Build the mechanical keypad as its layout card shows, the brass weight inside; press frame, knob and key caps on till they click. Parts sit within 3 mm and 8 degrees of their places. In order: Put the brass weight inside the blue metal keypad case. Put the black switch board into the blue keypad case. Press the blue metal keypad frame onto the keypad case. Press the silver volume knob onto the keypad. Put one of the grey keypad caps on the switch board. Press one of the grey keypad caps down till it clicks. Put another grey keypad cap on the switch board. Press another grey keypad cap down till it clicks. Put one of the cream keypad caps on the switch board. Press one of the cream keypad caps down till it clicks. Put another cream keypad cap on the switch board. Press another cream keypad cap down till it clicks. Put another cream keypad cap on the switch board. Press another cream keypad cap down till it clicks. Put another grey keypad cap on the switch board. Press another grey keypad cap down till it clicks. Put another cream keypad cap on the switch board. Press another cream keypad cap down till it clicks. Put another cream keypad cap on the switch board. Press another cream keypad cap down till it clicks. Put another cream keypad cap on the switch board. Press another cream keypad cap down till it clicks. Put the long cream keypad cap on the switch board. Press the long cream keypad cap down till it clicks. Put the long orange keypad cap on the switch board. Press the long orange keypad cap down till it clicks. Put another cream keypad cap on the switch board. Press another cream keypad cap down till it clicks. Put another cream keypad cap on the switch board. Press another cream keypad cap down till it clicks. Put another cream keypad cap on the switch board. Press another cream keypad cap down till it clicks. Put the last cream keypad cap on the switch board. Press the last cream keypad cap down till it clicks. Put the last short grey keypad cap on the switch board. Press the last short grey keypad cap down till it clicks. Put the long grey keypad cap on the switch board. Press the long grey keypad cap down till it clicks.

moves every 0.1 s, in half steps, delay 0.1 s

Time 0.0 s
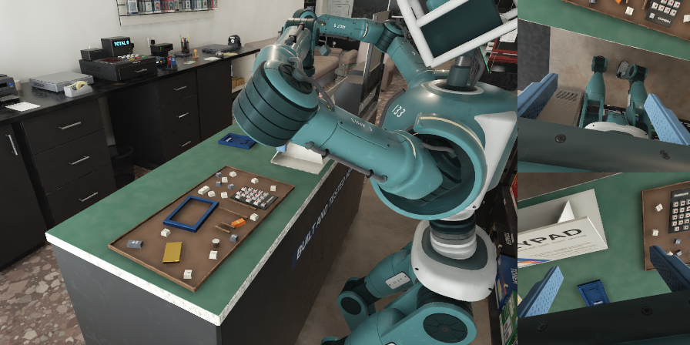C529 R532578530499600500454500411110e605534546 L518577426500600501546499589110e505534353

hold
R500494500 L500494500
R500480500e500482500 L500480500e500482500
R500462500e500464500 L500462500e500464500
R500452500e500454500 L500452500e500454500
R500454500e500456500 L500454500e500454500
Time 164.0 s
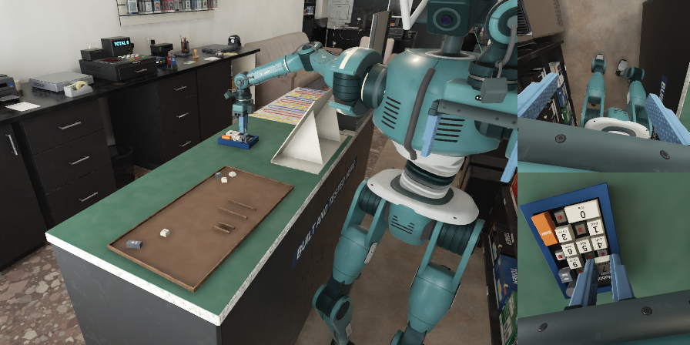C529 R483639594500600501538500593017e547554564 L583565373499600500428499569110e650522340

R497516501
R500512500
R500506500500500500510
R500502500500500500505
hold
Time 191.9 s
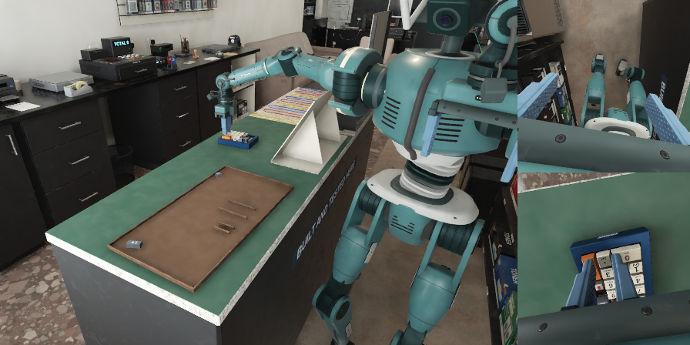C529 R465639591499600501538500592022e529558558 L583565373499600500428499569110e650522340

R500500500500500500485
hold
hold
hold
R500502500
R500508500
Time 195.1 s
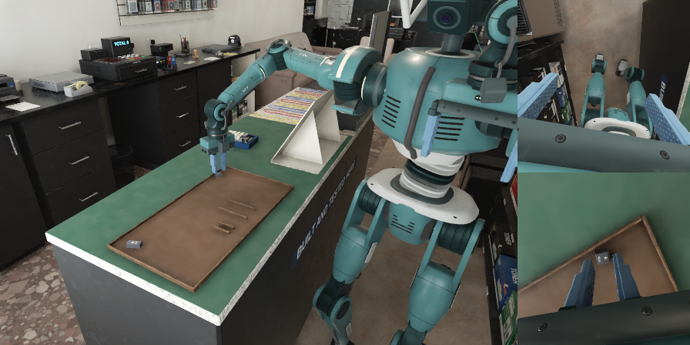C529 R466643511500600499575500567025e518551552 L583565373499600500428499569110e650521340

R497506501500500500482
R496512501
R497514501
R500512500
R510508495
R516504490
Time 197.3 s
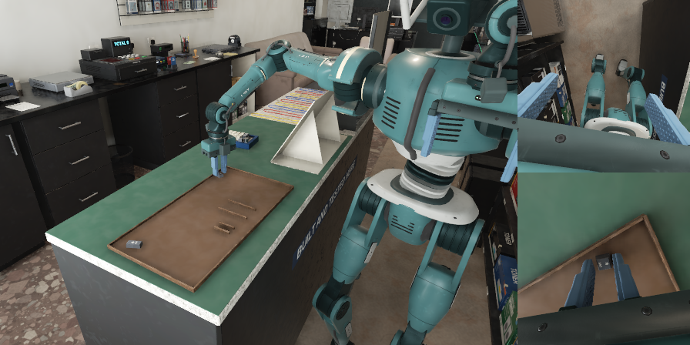C529 R467646511499600499575501567024e517552551 L583565373499600500428499569110e650522340

hold
R500502500
R500502500500500500484
hold
hold
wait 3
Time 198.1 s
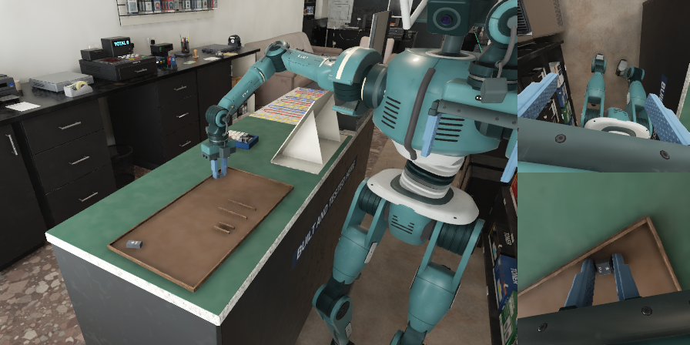C529 R467648511499600499575501566020e517552551 L583565373499600500428499569110e650522340

hold
hold
R500498500
R500486500
R501470509500506500500
R509458543500532500500
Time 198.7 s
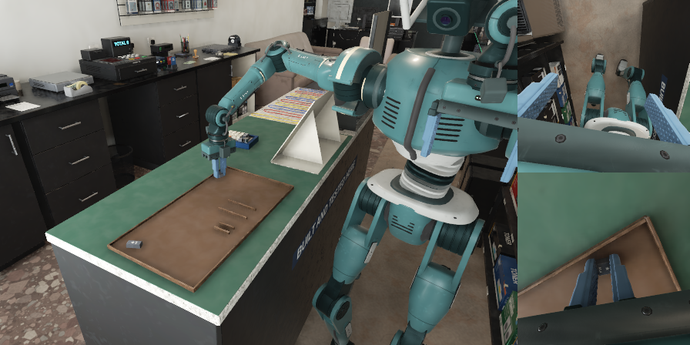C529 R467647511499600499575501567017e517552551 L583565373499600500428499569110e650522340

R517456582500564500500
R527468616500584500500e572472537
R532478633500588500500e577478534
R533486642500582500500e573482528
R533488643500572500500e561486520
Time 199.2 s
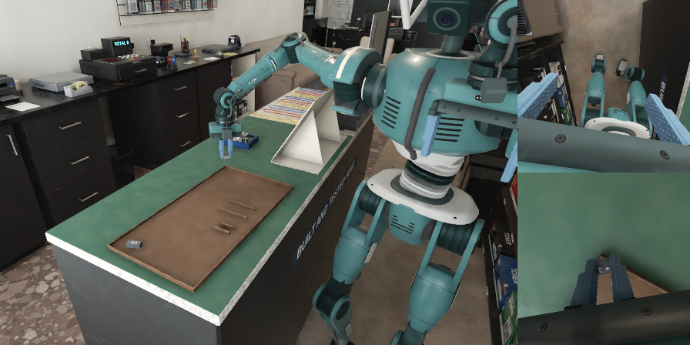C529 R472638533499600500598501517017e532546559 L583565373499600500428499569110e650522340

R533492643500558500500e552492515
R532494639500546500500e542502512
R531496630500534500500e533506509
R527500616503522499500e519512506
R519506582503512499500
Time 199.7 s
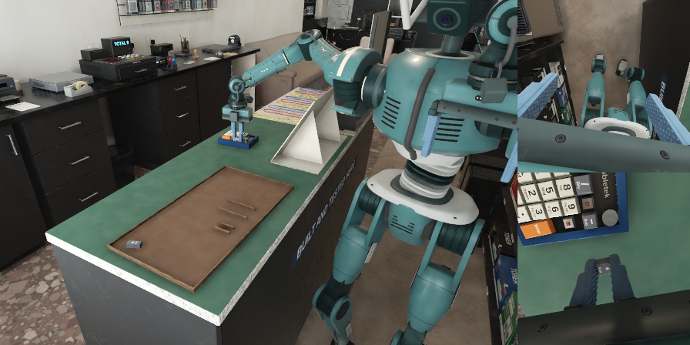C529 R480636570499600499595501468017e546545563 L583565373499600500428499569110e650522340

R511510548
R504508520500502500500
hold
hold
hold
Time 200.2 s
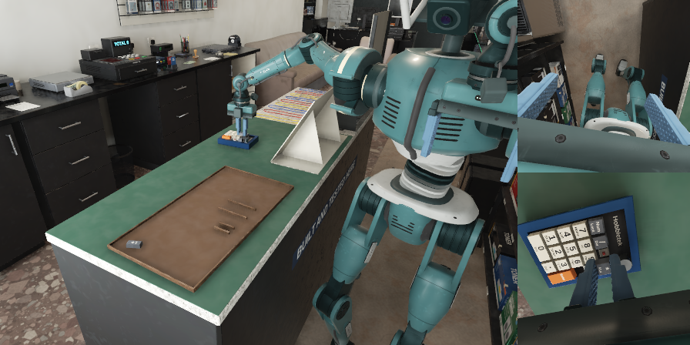C529 R482638582500600500592500462017e547547564 L583565373499600500428499569110e650522340

R501504503
R504508508
R504512508
R503512505
R501510503
R500504500500500500510
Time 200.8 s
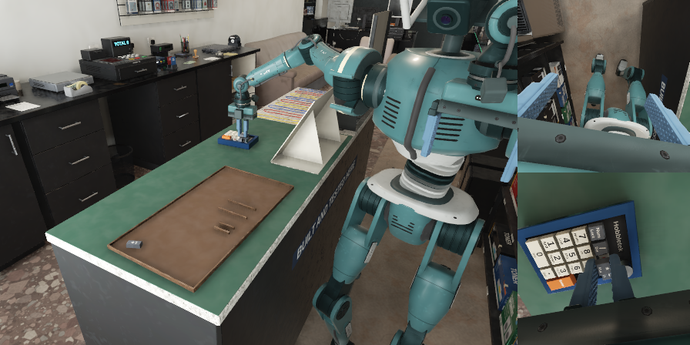C529 R483640584500600500592500462017e546548564 L583565373499600500428499569110e650522340

R500502500500500500505
hold
hold
hold
R500496500
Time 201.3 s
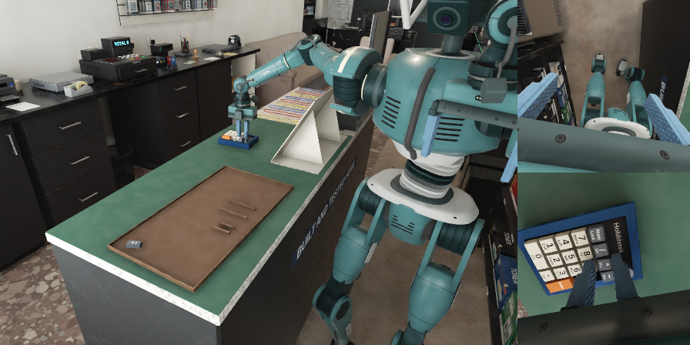C529 R483641584500600500592500462022e546549564 L583565373499600500428499569110e650522340

R500492500
R500492500
hold
R500498500
R500500500500500500485
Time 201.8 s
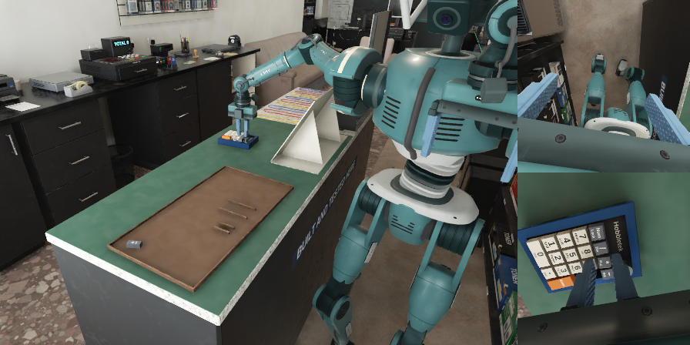C529 R483639584500600500592500462022e546548564 L583565373499600500428499569110e650522340

hold
R500500500
hold
R500500500
R500508500
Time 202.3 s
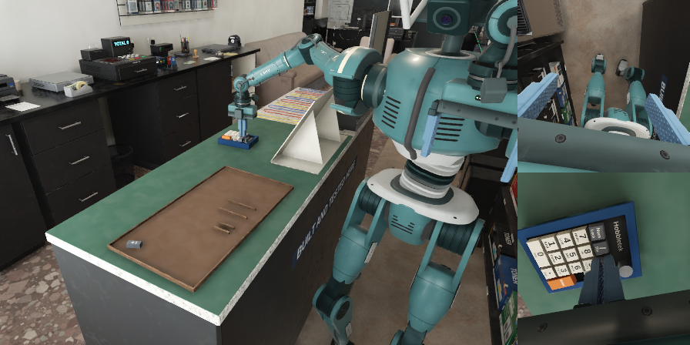C529 R483639584500600500592500462004e546548564 L583565373499600500428499569110e650522340

R500514500
R500518500
R500520500
R500520500
R500520500
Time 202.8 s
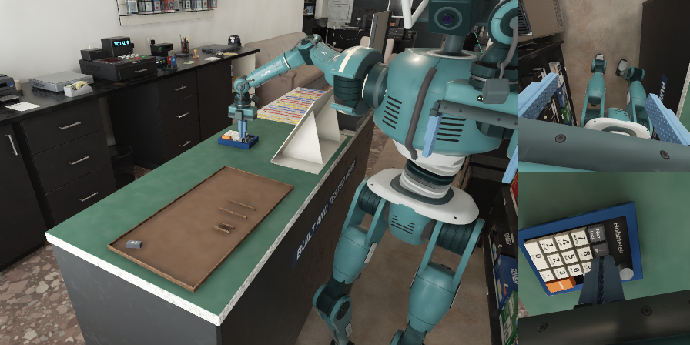C529 R483641584499600500592501462004e546549564 L584565373499600500428499569110e650521340

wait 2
R500508500
R500494500
R500470500e515486501
R501446498e521478501
R503446499
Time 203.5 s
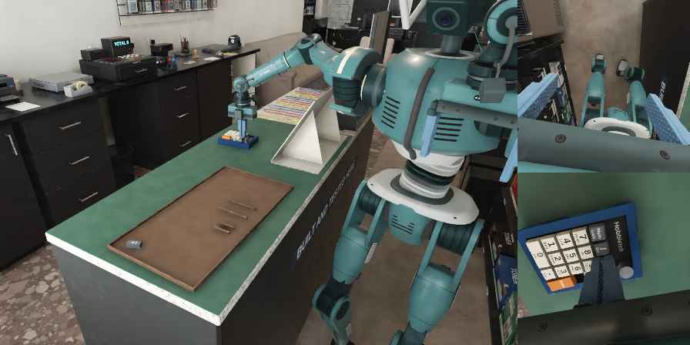C529 R483639584500600500593500462004e547548564 L583565374499600500428500569110e650522340

R500464500
R497484501
hold
hold
hold
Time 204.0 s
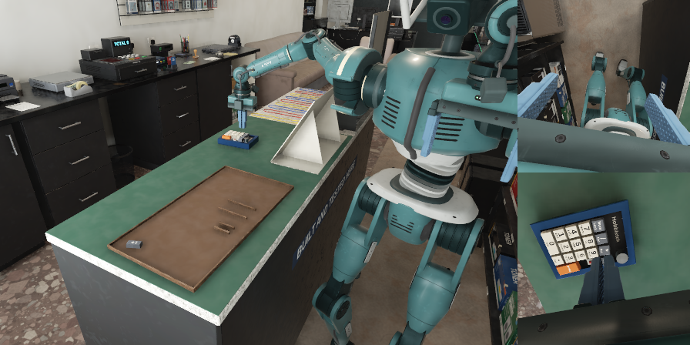C529 R483630584500600500592500462004e549544564 L583565373499600500428499569110e650522340

B504502497
R500500500 B515507488
B529513475
R499498496502500501500 B542518465
B548520460
B548520461
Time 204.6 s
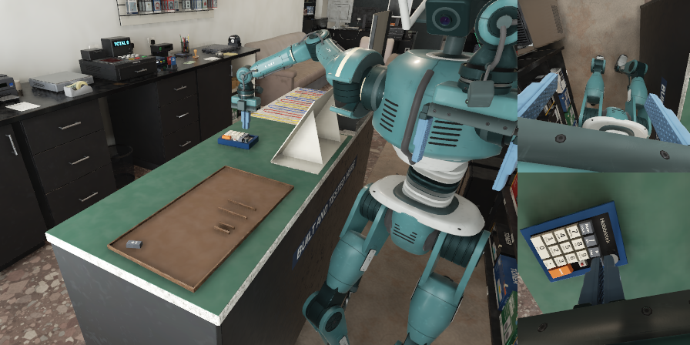C529 R487630581499600500590501456004e552544557 L574565365499600500432499574110e638522327

B540517467
B526512478
hold
hold
hold
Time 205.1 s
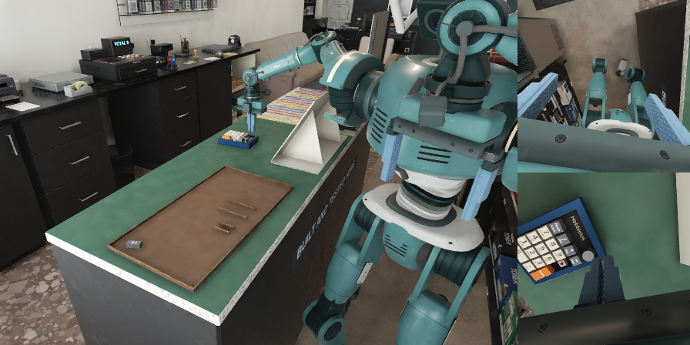C529 R493630574499600501585501448004e555544545 L558565351500600501440499580110e618522308

hold
hold
hold
hold
hold
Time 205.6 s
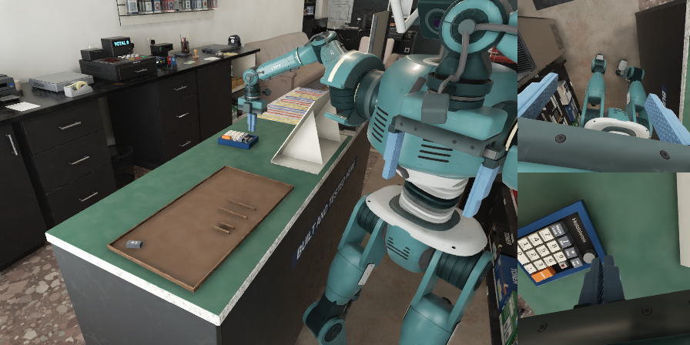C529 R493630575499600501585501448004e555544545 L559565352499600500440499580110e619522308

hold
R494500487
R487502470500498500500
R473502441500494500500
R461504415500492500500
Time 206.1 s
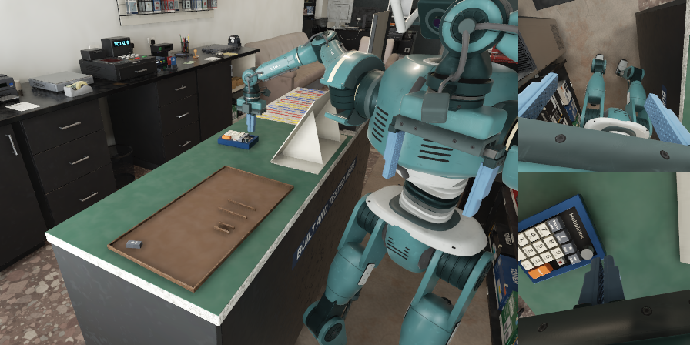C529 R492630572499600501586501448004e555543545 L559565352499600500440499580110e619522308

R451504393500490500500e472490497
R445506381500490500500e465498497
R442506376500488500500e453502495
R442506376500488500540e441508493
R442506376500488500500e434514491
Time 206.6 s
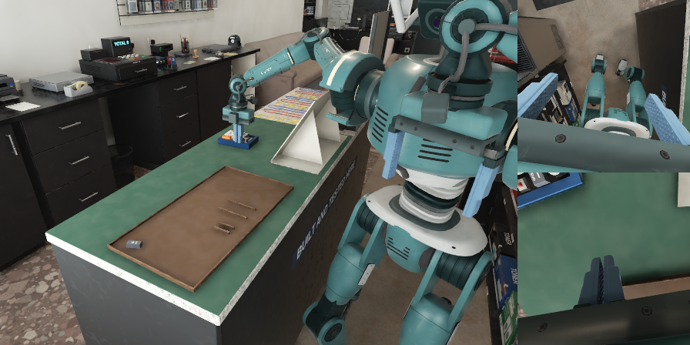C529 R479632545499600501590501456004e546541544 L559565352499600500440499580110e619522308

R442506376500490500500e429518487
R445506374500490500500e427528484
R445506374500488500500
R442506376497488501500
R442508376497488501500
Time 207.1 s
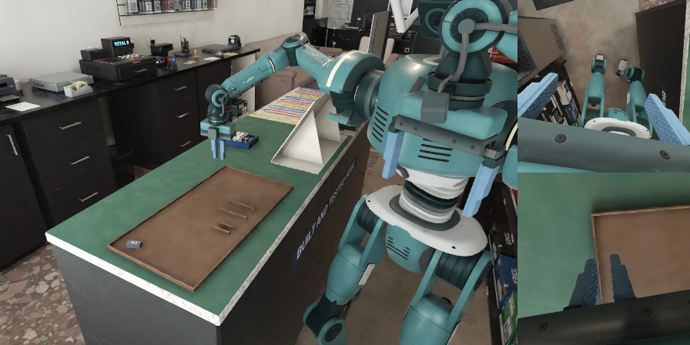C529 R465633512499600501594501465022e528547540 L558565352499600500440499580110e619521308

R442508376500490500500
R442508376500490500500
R445508374500488500500
R444508376499488502500
R442508376499490502500
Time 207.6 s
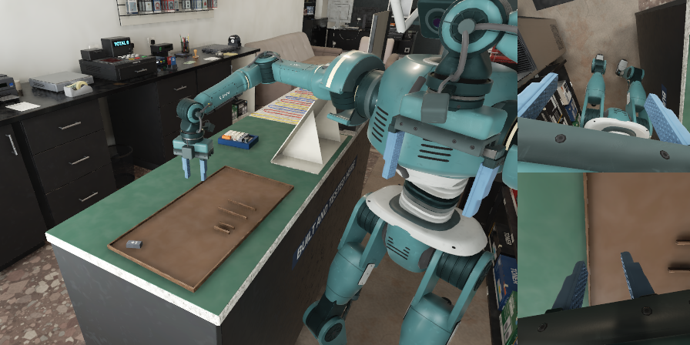C529 R450635479500600500597500475044e505559527 L558565352499600500440499580110e619521308

R443508374500490500500
R445510374500488500500e434534394
R444510376499488502500e441524386
R442510376499488502500
R444514376500490500500
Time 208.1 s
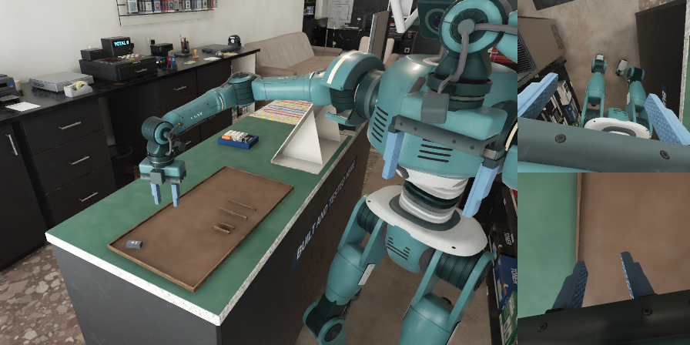C529 R435637446499600500599501485044e487569500 L558565352499600500440499580110e619522308

R449518386499490502500
R458520404499490502500
R471522436
R480520464
R489512488499498502500
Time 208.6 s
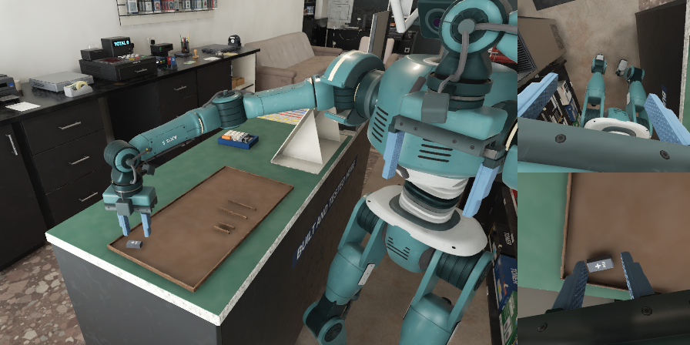C529 R424641419500600500600500493044e481574467 L558565352499600500440499580110e619521308

R497504497
hold
hold
R497510501
R496520501500502500500
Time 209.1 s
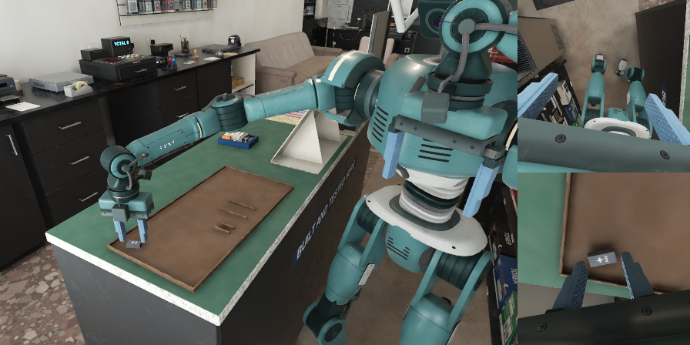C529 R423643417499600500600501494044e481574464 L558565352499600500440499580110e619521308

R497524501
R498522499
R500514500
R501508498
hold
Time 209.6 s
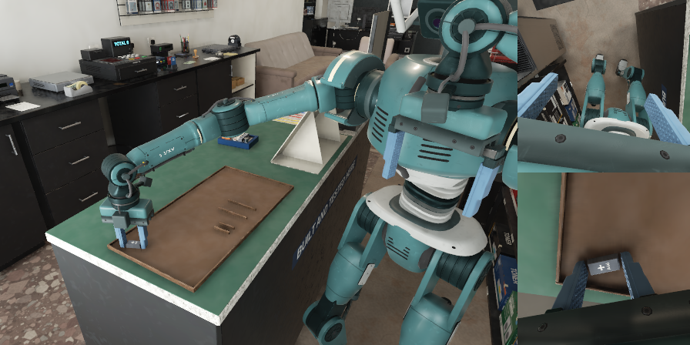C529 R422648417499600500600501493044e482577461 L558565352499600500440499580110e619521308

R499502502500500500481
hold
hold
hold
R500500500
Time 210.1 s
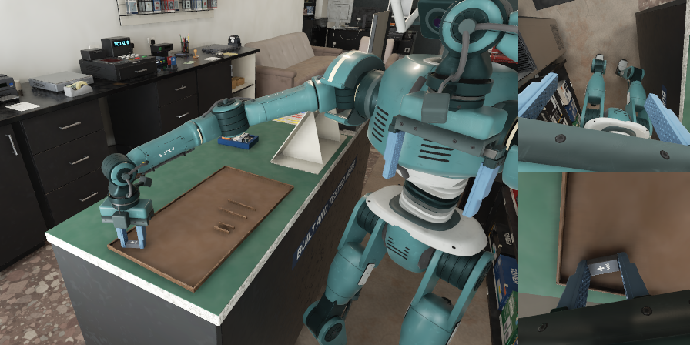C529 R422648417499600500600501493036e482577461 L559565352499600500440499580110e619521308

R500488500
R503472505500496500500
R518464533500482500500
R537466565500466500500
R552476597500452500500
R563482616501442498500
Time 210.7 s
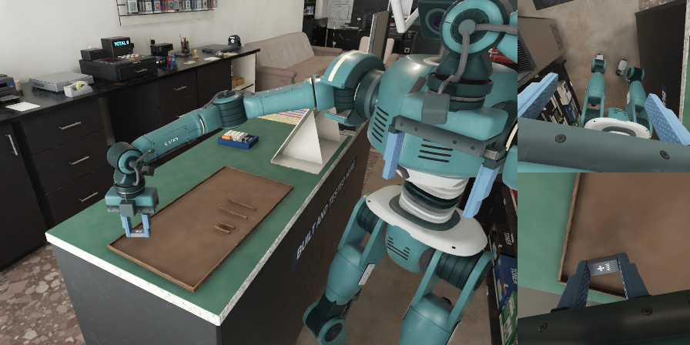C529 R426642424498600500600502506036e481574475 L558565352499600500440499580110e619522308

R566488625501436498500
R565490629501434498500
R562492630501432496500
R562494632501432496500
R557494633501432498500
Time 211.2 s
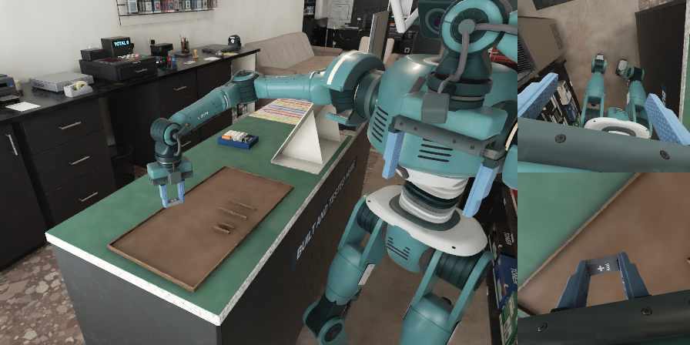C529 R442639456498600500581501558036e492567510 L558565352499600500440499580110e619522308

R555494634501434498500
R553494633501434498500
R550496635501434498500
R546496635501432498500e585456555
R543496637501432498500
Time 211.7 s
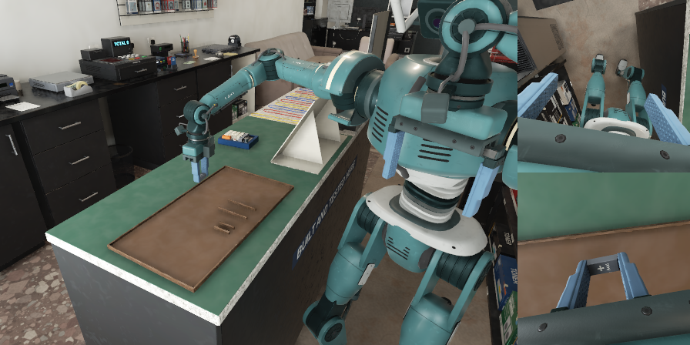C529 R456637491499600500534500594036e512554533 L558565352499600500440499580110e619522308

R541496636501434498500
R539498637501434498500
R535498636500432500500
R533498637500432500500e554486516
R529496640501434498500e542502514
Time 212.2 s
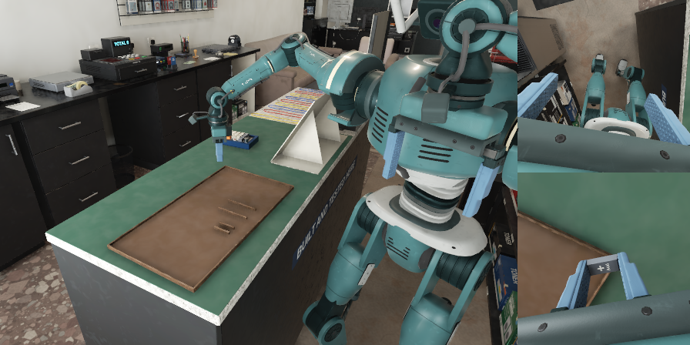C529 R466637526499600500475500597036e531545541 L558565352499600500440499580110e619522308

R527498640501434498500
R526500639500432500500
R524500638500432500500
R518500630500438500500
R514504616500444500500
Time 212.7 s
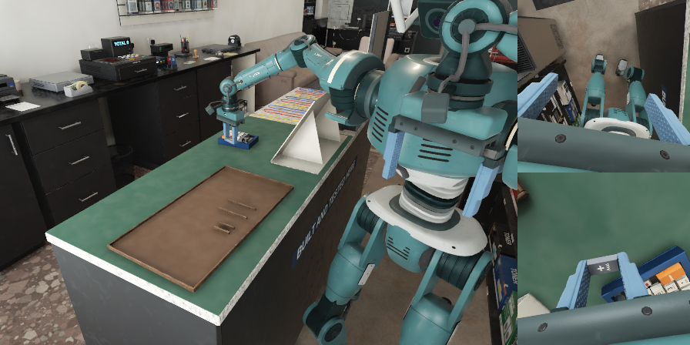C529 R473636563500600500425500566036e538547543 L558565352499600500440499580110e619521308

R510508585502458501500
R505510554503474499500
R500506525503486499500
hold
hold
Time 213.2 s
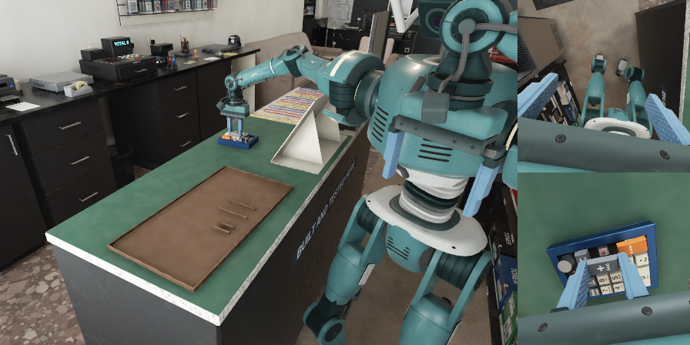C529 R475638583500600501408500539036e532555542 L558565352499600500440499580110e619521308

R500500500
hold
R499504496
R497508491
R496510492
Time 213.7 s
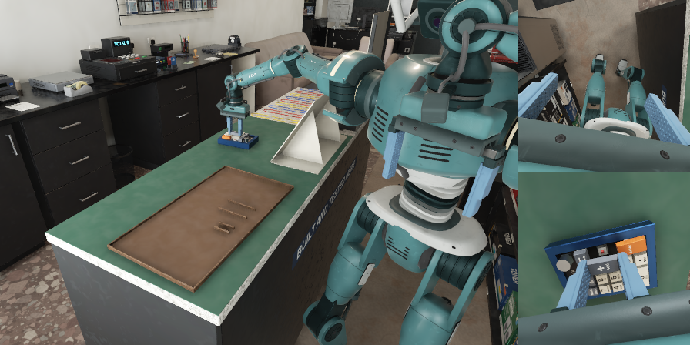C529 R475638583500600501408500538036e532555542 L558565352499600500440499580110e619521308

R496512494
R499510497e501512503
R501506498499500502510e503508503
R500502500499500502505e501504503
hold
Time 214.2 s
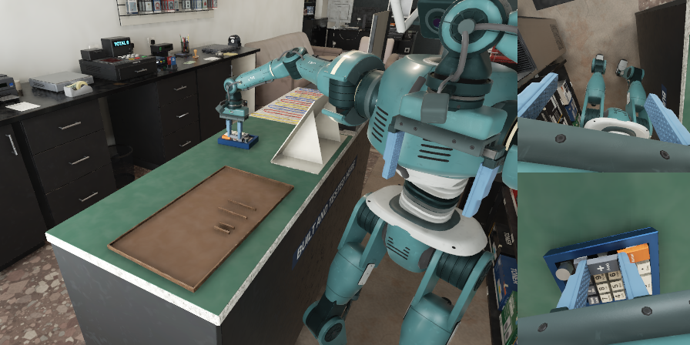C529 R474640582499600501408499538040e532556542 L558565352499600500440499580110e619521308

R500496500
R500492500
R500492500
R500496500
hold
